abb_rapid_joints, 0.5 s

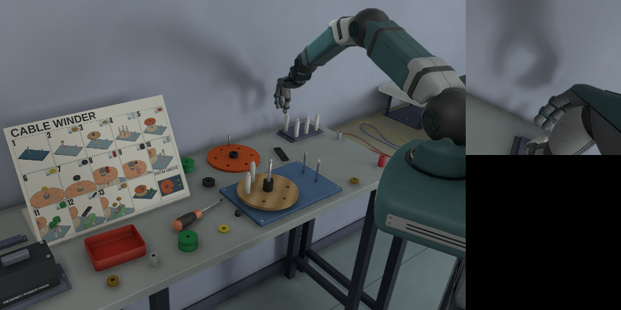R joints 42 67 60 15 0, 629 -485 132, 1 0 -100, 75 -67 1, 29, tips 15 25 124, 24 69 126, 6 70 126. Torso joints 792. Base. Camera 41 937 787, 42 -76 -49, -86 -50 3
MoveAbsJ [41.6,66.9,60.3,15.4,0.2], vmax, fine, tool0;
g_MoveTo 29.5;
Set_thumb [15.3,24.7,124.3];
Set_index [24.0,68.7,125.6];
Set_middle [6.4,69.6,125.5];
Set_torso [791.6];
Set_base [0.0,0.0,0.0];

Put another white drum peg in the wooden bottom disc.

MoveAbsJ [44.5,77.3,41.5,24.1,-0.2], vmax, fine, tool0;
g_MoveTo 28.8;
Set_thumb [15.5,24.1,124.3];
Set_index [24.1,68.6,125.6];
Set_middle [6.3,69.6,125.5];
